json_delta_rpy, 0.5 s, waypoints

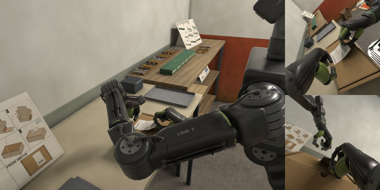R 414 25 108, 85 18 -49, 50 -6 86, 0, tips 18 38 106, 20 49 108, 7 45 63, -10 43 56, -22 42 51. L 485 90 125, 0 0 -100, -4 100 0, 5, tips 17 -33 106, 18 -61 108, 6 -44 74, -10 -40 66, -21 -39 60. Base. Camera 82 745 638, 42 -79 -44, -88 -47 -2

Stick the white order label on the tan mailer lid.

{"right": {"position": {"x": -0.1, "y": -0.3, "z": -0.1}, "rotation": {"roll": -0.1, "pitch": 0.0, "yaw": 0.0}, "thumb": {"thumb_x": 2.3, "thumb_y": 8.1, "thumb_z": -4.1}, "index": {"index_x": 0.4, "index_y": -7.3, "index_z": -5.2}, "middle": {"middle_x": 0.0, "middle_y": 0.0, "middle_z": 0.5}, "ring": {"ring_x": -0.1, "ring_y": 0.2, "ring_z": -0.4}, "little": {"little_x": 0.4, "little_y": 0.1, "little_z": 0.2}}, "left": {"position": {"x": 0.2, "y": -54.1, "z": -30.9}, "grip": 0.00, "thumb": {"thumb_x": 0.0, "thumb_y": -3.0, "thumb_z": -1.1}, "index": {"index_x": 0.0, "index_y": 4.5, "index_z": -1.0}, "middle": {"middle_x": 0.0, "middle_y": 0.0, "middle_z": -0.6}, "ring": {"ring_x": -0.1, "ring_y": -0.5, "ring_z": -0.1}, "little": {"little_x": 0.1, "little_y": 0.0, "little_z": -0.6}}, "base": {"forward": -0.1, "left": 0.1, "turn_left": 0.0}}
